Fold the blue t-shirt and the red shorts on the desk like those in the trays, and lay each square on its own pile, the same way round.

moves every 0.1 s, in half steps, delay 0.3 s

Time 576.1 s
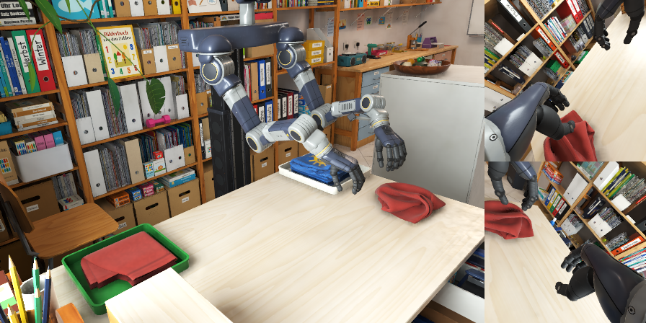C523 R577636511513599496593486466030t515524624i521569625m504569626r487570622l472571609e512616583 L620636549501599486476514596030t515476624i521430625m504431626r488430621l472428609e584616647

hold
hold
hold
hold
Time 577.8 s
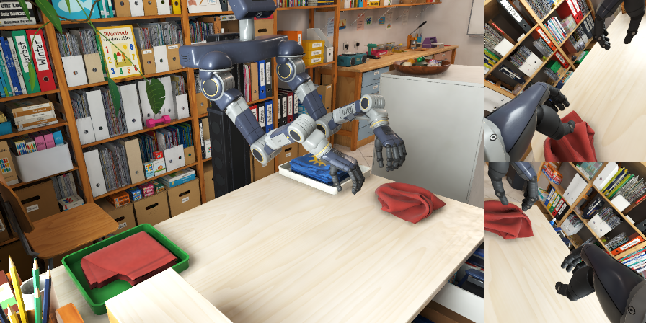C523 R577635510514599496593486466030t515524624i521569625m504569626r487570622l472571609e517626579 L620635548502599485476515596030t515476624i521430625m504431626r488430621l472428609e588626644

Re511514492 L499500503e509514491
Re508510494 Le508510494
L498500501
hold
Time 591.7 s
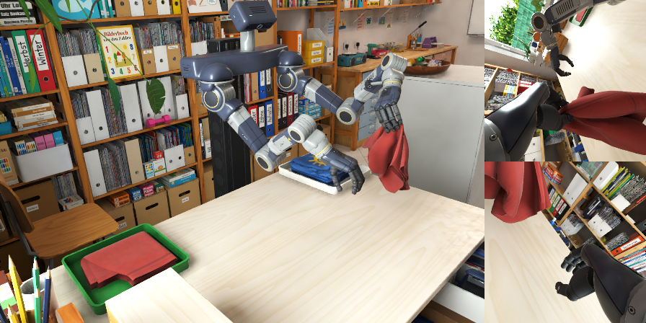C523 R577636510513599496593486466030t515524624i521569625m504569626r487570622l472571609e521632576 L623603556527591470575500566000t516462625i522447626m503450625r487453621l473451609e609608635

L488486499
hold
hold
hold
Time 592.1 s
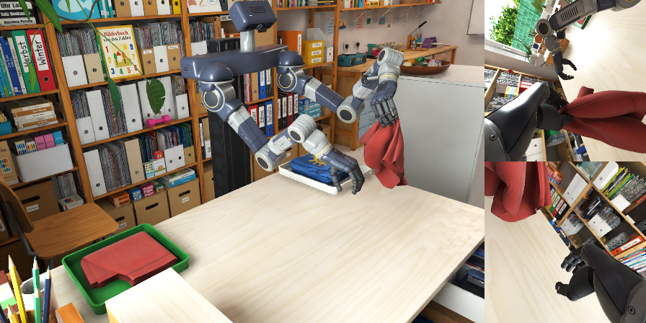C523 R577636510514599496593486466030t515524624i521569625m504569626r487570622l472571609e521632576 L619598555527591470575500566000t516462625i522447626m503450625r487453621l473451609e609606633

hold
hold
hold
hold
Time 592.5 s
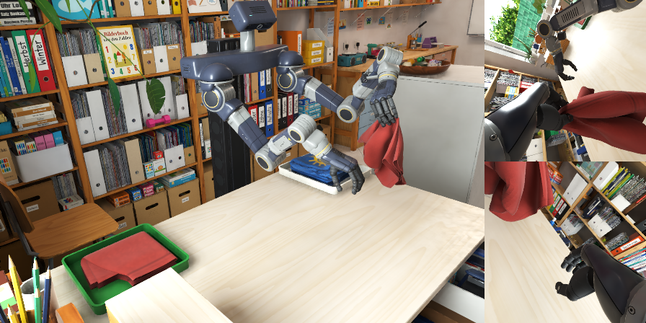C523 R577636510513599496593486466030t515524624i521569625m504569626r487570622l472571609e521632576 L619598555527591470575500566000t516462625i522447626m503450625r487453621l473451609e609606633

hold
hold
hold
hold
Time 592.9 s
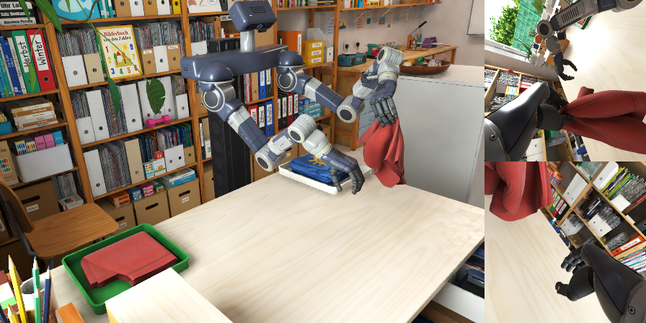C523 R577636510514599496593486466030t515524624i521569625m504569626r487570622l472571609e521632576 L619598555527591470575500566000t516462625i522447626m503450625r487453621l473451609e609606633

hold
hold
hold
hold
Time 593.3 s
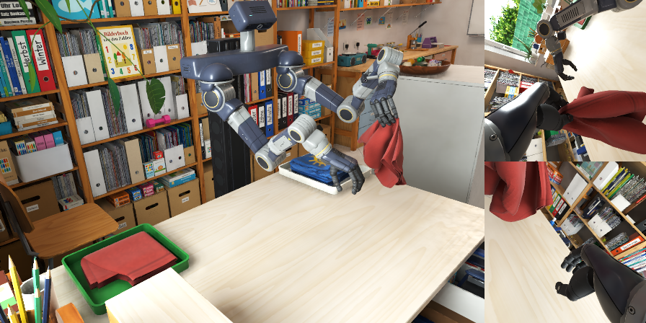C523 R577636510513599496593486466030t515524624i521569625m504569626r487570622l472571609e521632576 L619598555527591470575500566000t516462625i522447626m503450625r487453621l473451609e609606633

hold
hold
hold
hold
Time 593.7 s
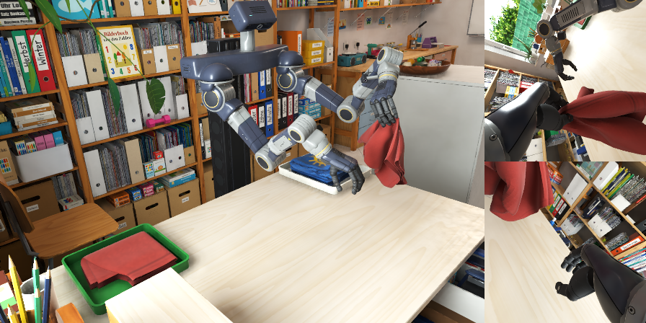C523 R577636510513599496593486466030t515524624i521569625m504569626r487570622l472571609e521632576 L619598555527591470575500566000t516462625i522447626m503450625r487453621l473451609e609606633

hold
hold
hold
hold
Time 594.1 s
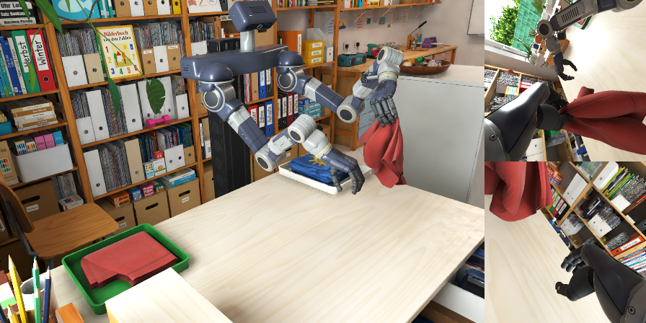C523 R577636510514599496593486466030t515524624i521569625m504569626r487570622l472571609e521632576 L619598555527591470575500566000t516462625i522447626m503450625r487453621l473451609e609606633

hold
hold
hold
hold
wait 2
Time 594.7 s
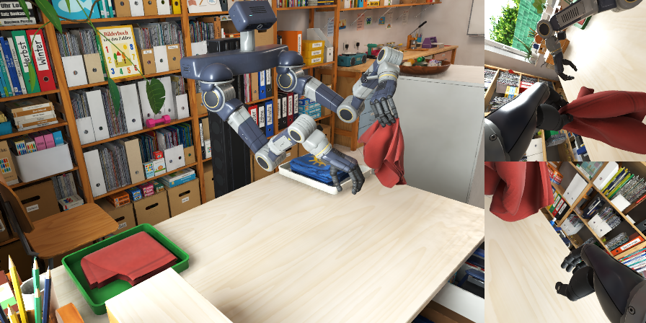C523 R577636510513599496593486466030t515524624i521569625m504569626r487570622l472571609e521632576 L619598555527591470575500566000t516462625i522447626m503450625r487453621l473451609e609606633

hold
hold
hold
hold
hold
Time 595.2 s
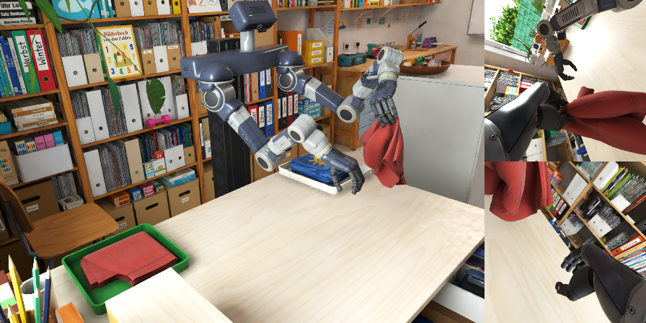C523 R577636510513599496593486466030t515524624i521569625m504569626r487570622l472571609e521632576 L619598555527591470575500566000t516462625i522447626m503450625r487453621l473451609e609606633

hold
R496500502 L496498502
Re496496502 Le503496505
R499500503e495490503 Le500492509
R499500503e492486506 Le498492508
Re490482507 L496500502e495492507
Re489478508 Le493490508
Re486476508 L498500501e491488509
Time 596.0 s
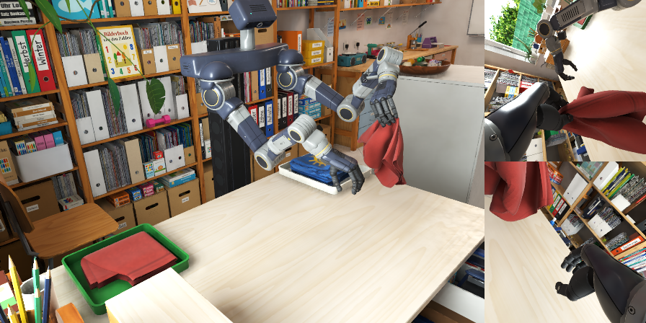C523 R577636511513599496593486466030t515524624i521569625m504569626r487570622l472571609e520631577 L619598555527591470575500566000t516462625i522447626m503450625r487453621l473451609e609605634

Re486474508 Le491486509
Re487472509 Le490486510
Re487470509 Le490484510
Re488470507 Le490482510
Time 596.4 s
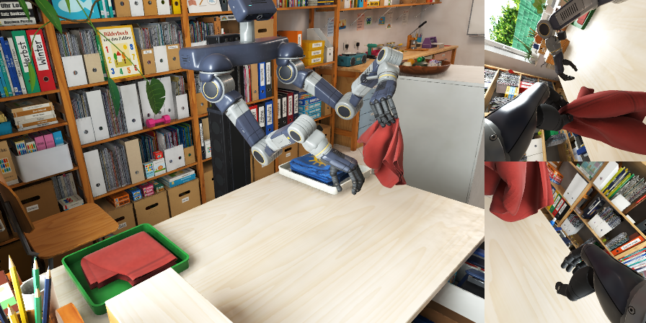C523 R577636511513599496593486466030t515524624i521569625m504569626r487570622l472571609e517627579 L619598555527591470575500566000t516462625i522447626m503450625r487453621l473451609e608603636

R498498501e489472506 Le491484509
Re491474505 Le493484508
Re493478504 L498496501e494486506
Re495482503 Le495488503
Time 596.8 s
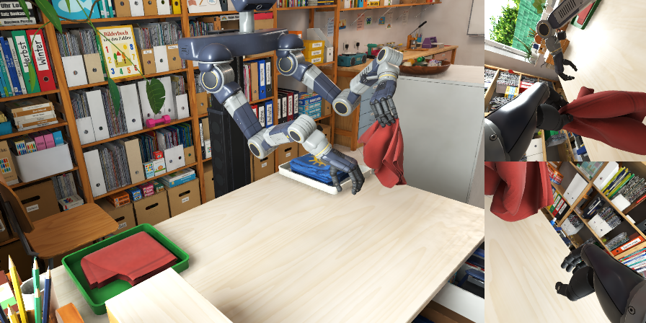C523 R577636511513599496593486466030t515524624i521569625m504569626r487570622l472571609e514621581 L619598555527591470575500566000t516462625i522447626m503450625r487453621l473451609e606600638

hold
R498496501e500492500 Le498494501
hold
hold
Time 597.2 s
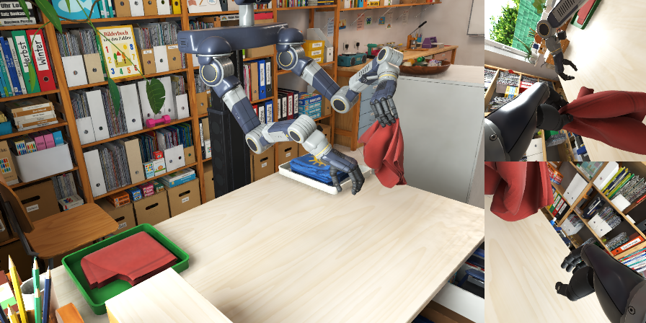C523 R577636510513599496593486466030t515524624i521569625m504569626r487570622l472571609e512617582 L619598555527591470575500566000t516462625i522447626m503450625r487453621l473451609e604597640

hold
hold
hold
hold
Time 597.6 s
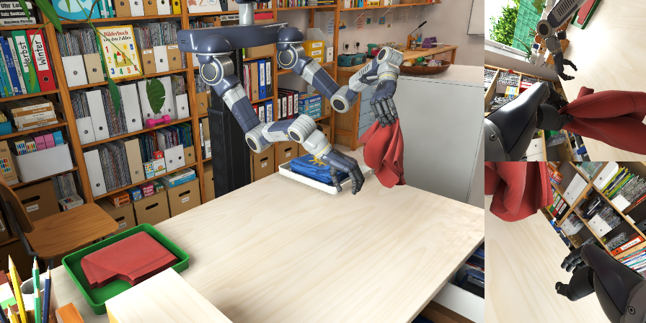C523 R577636510514599496593486466030t515524624i521569625m504569626r487570622l472571609e512616583 L619598555527591470575500566000t516462625i522447626m503450625r487453621l473451609e604596640

hold
hold
B497496500
B491488500
B483477500
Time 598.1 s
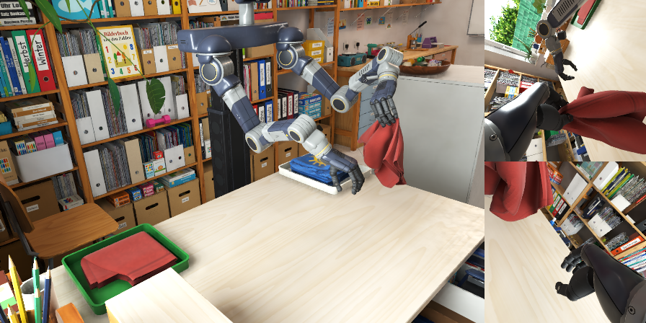C523 R577636510514599496593486466030t515524624i521569625m504569626r487570622l472571609e512616583 L619598555527591470575500566000t516462625i522447626m503450625r487453621l473451609e604596640

B475466500
L486494503 B467458501
B463453501
R488488524 B462452499
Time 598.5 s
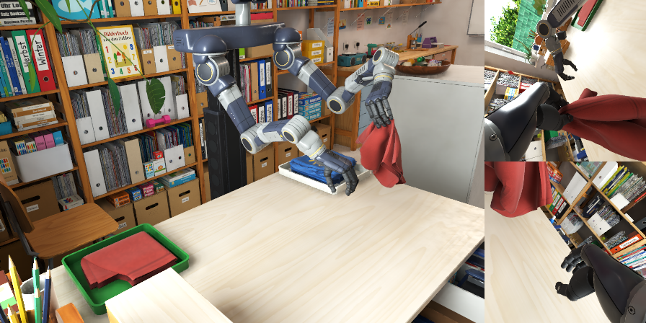C523 R569636508513599496593487465030t515524624i521569625m504569626r487570622l472571609e506616582 L612598553526592470575500566000t516462625i522447626m503450625r487453621l473451609e598597639

B463452500
B466455499
B472460499
B479468499
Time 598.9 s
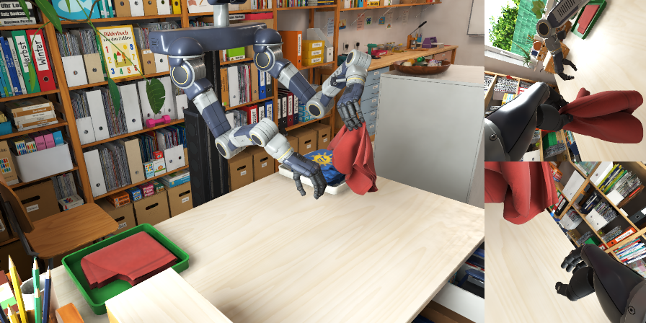C523 R543635507513599496593486466030t515524624i521569625m504569626r487570622l472571609e479618581 L586598552527592470575500567000t516462625i522447626m503450625r487453621l473451609e573598639

B486477500
B493489500
hold
hold
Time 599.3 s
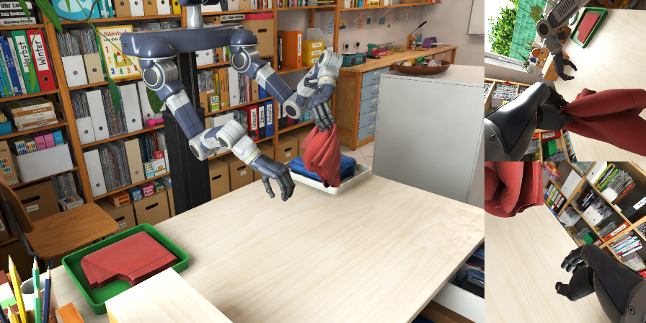C523 R523635504514599496593486466030t515524624i521569625m504569626r487570622l472571609e457618579 L565597548527591470575500566000t516462625i522447626m503450625r487453621l473451609e551598636

hold
hold
hold
hold
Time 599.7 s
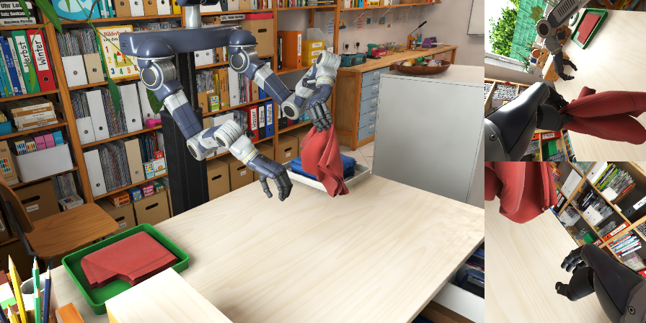C523 R521635504513599496593486466030t515524624i521569625m504569626r487570622l472571609e454618578 L564598548527591470575500566000t516462625i522447626m503450625r487453621l473451609e548598635

hold
L497500504
hold
R497500504 L496500505
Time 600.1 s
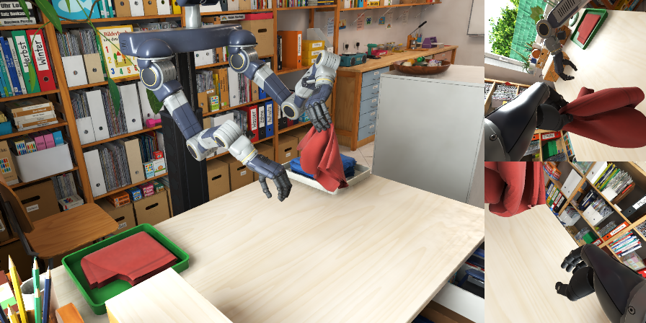C523 R521635504514599496593486466030t515524624i521569625m504569626r487570622l472571609e454618578 L563597548527591470575500566000t516462625i522447626m503450625r487453621l473451609e548598635

hold
hold
hold
hold
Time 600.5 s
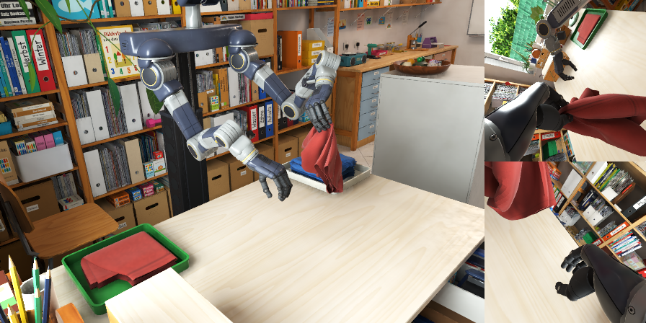C523 R521635504513599496593486466030t515524624i521569625m504569626r487570622l472571609e454618578 L563598548527591470575500566000t516462625i522447626m503450625r487453621l473451609e547599635

hold
hold
hold
hold
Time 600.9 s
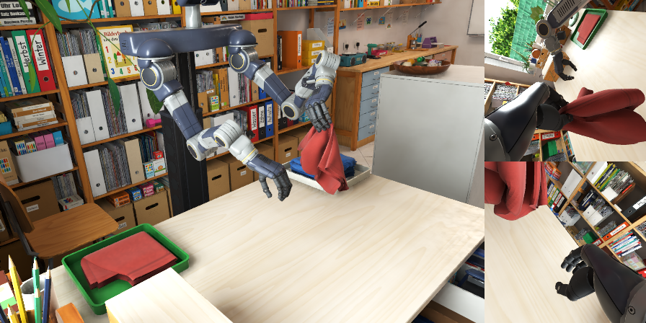C523 R521635504513599496593486466030t515524624i521569625m504569626r487570622l472571609e454618578 L563598549527591470575500566000t516462625i522447626m503450625r487453621l473451609e547599636

hold
hold
hold
hold
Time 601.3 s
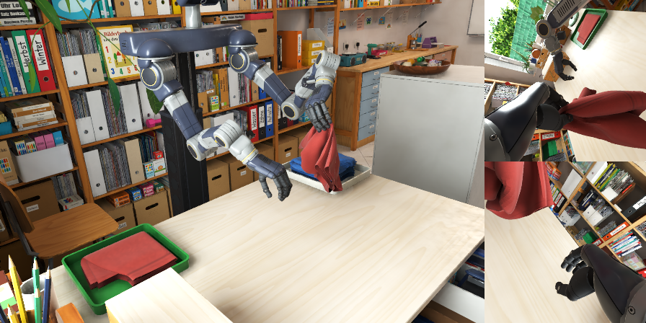C523 R521635504513599496593486466030t515524624i521569625m504569626r487570622l472571609e454618578 L563598549527591470575500566000t516461625i522447626m503450625r487453621l473451609e547599636

hold
hold
hold
hold
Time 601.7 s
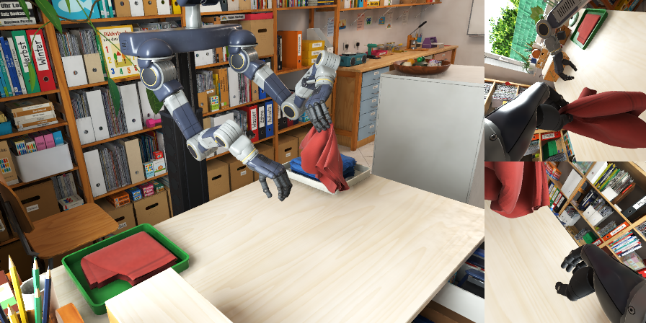C523 R521635504513599496593486466030t515524624i521569625m504569626r487570622l472571609e454618578 L563598549527591470575500566000t516461625i522447626m503450625r487453621l473451609e547599636

hold
hold
hold
hold
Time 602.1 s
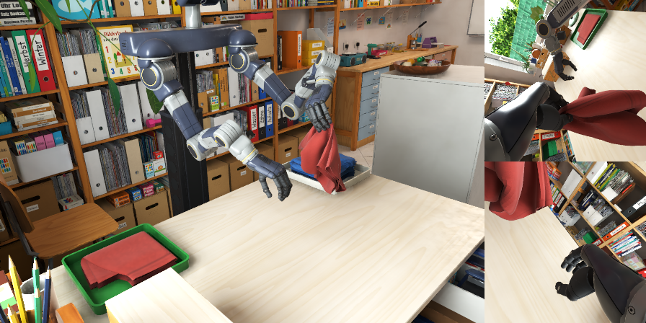C523 R521635504513599496593486466030t515524624i521569625m504569626r487570622l472571609e454618578 L563598549527591470575500566000t516461625i522446627m503450625r487453621l473451609e547599636

hold
hold
hold
hold
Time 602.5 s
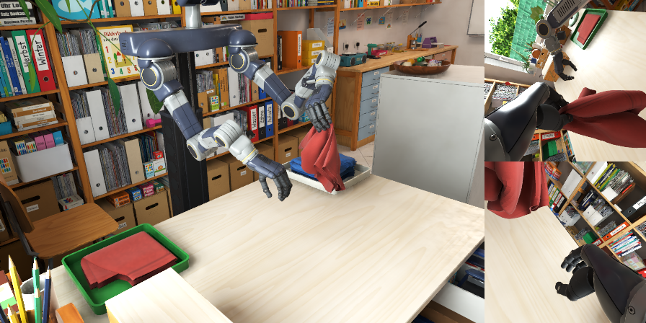C523 R521635504513599496593486466030t515524624i521569625m504569626r487570622l472571609e454618578 L563598549527591470575500566000t516461625i522446627m503450625r487453621l473451609e547599636

hold
hold
hold
hold
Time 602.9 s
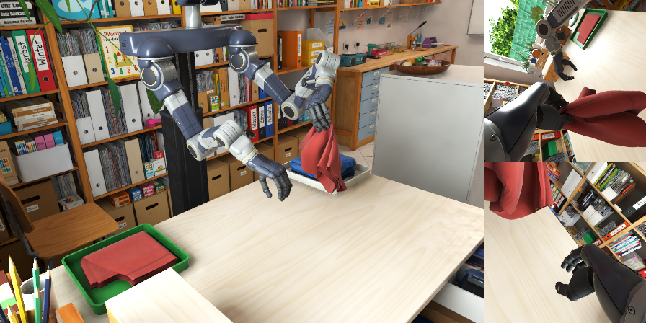C523 R521635504513599496593486466030t515524624i521569625m504569626r487570622l472571609e454618578 L563598549527591470575500566000t516461625i522446627m503450625r487453621l473451609e547599636

hold
hold
hold
hold
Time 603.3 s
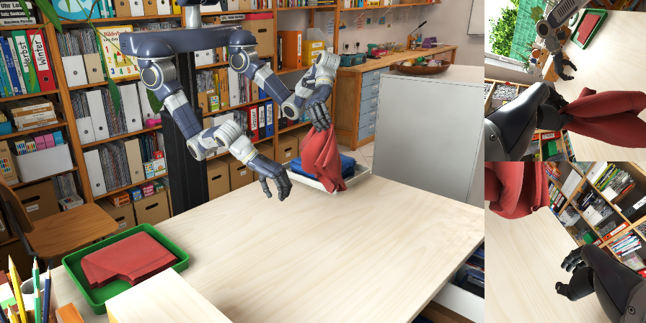C523 R521635504513599496593486466030t515524624i521569625m504569626r487570622l472571609e454618578 L563598549527591470575500566000t516461625i522446627m503450625r487453621l473451609e547599636

hold
hold
hold
hold
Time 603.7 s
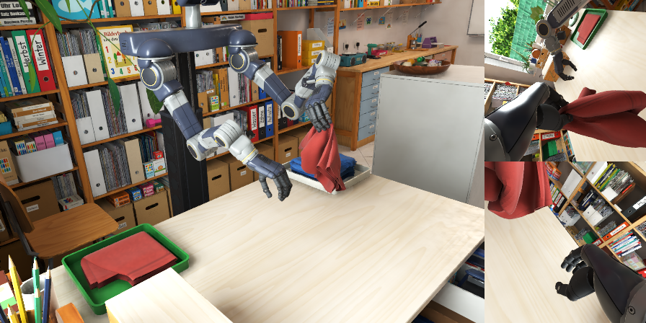C523 R521635504513599496593486466030t515524624i521569625m504569626r487570622l472571609e454618578 L563598549527591470575500566000t516461625i522446627m503450625r487453621l473451609e547599636

hold
hold
hold
hold
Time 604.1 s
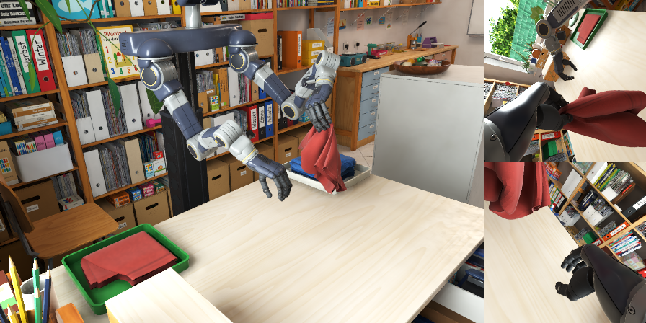C523 R521635504513599496593486466030t515524624i521569625m504569626r487570622l472571609e454618578 L563598549527591470575500566000t516461625i522446627m503450625r487453621l473451609e547599636

hold
hold
hold
hold
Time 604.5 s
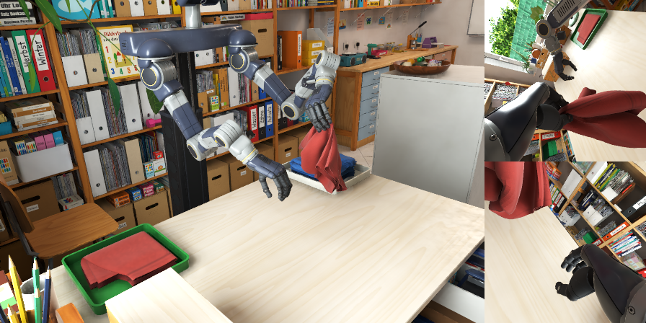C523 R521635504513599496593486466030t515524624i521569625m504569626r487570622l472571609e454618578 L563598549527591470575500566000t516461625i522446627m503450625r487453621l473451609e547599636

hold
hold
hold
hold
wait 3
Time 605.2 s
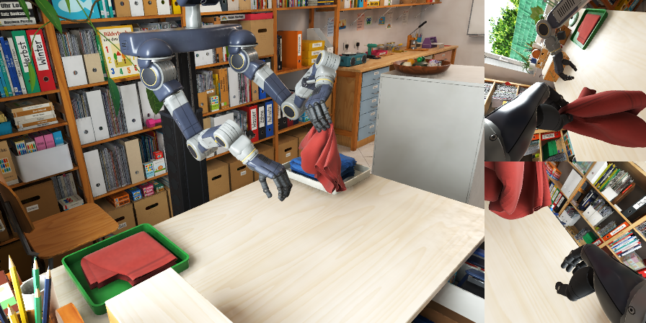C523 R521635504513599496593486466030t515524624i521569625m504569626r487570622l472571609e454618578 L563598549527591470575500566000t516461625i522446627m503450625r487453621l473451609e547599636

hold
R495500503502500499500t500496500i500504500m500504500r500504500l500505500 L495500503500498500500
R493500504504502498500t500487500i500513500m500513500r501512500l500513500 L493500504500494500500
R490498503506504499500t500486500i500514500m500514500r501512500l500513500 L491498505501492502500
R488498504508504498500r500510500 L491498505503490501500
R488498502510504497500l500504500 L490498503503486501500
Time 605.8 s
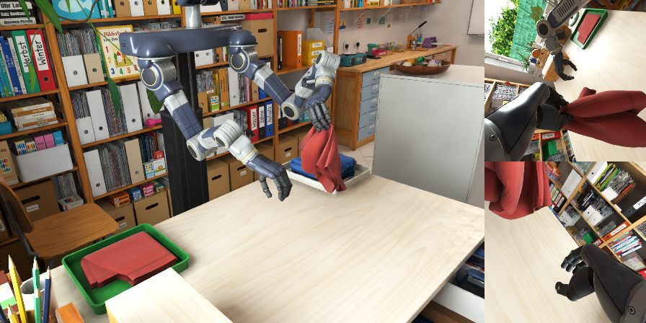C523 R521635504514599497593486466032t515524624i521570625m504570626r487571622l472573609e454618578 L563598549527591470574500567000t516461625i522446627m503450625r487453621l473451609e547599636

R487500505513504495500 L488500504502484504500
R485498506515506494500 L488498507502480504500
R483496507516506496500 L486498508504478503500
R482496505516506496500 L486498508505478504500
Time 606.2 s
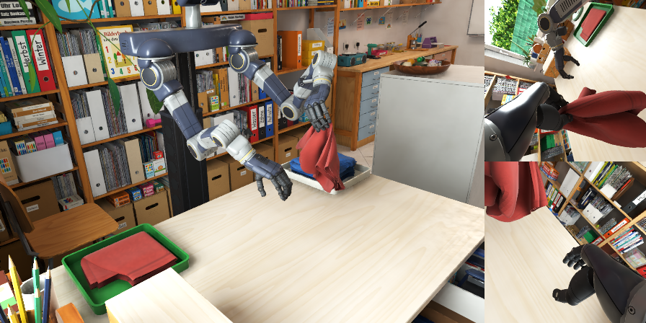C523 R519635504515599502592487463059t515510624i521584625m504584626r487584622l472586609e454617578 L562597549528592473569500573000t516461625i523446627m503450625r487453621l473451609e547600636

R482498505518506495500 L486500508503478505500
R483498507517506493500 L486500508502478504500
R484498509517506493500 L485498506502478504500
R484498509517506493500 L488498507503478505500
